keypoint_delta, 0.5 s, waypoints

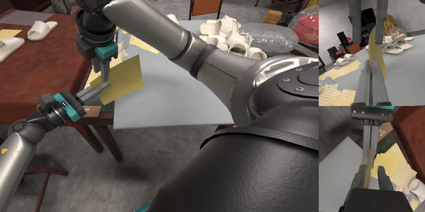R -164 274 333, -30 92 27, -68 -40 61, 23. L -171 328 347, 66 0 75, 72 28 -63, 2. Camera 532, 0 79 62, 100 0 0

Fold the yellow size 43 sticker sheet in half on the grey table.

R499502507522506494502498512 L500500500497499503503502497
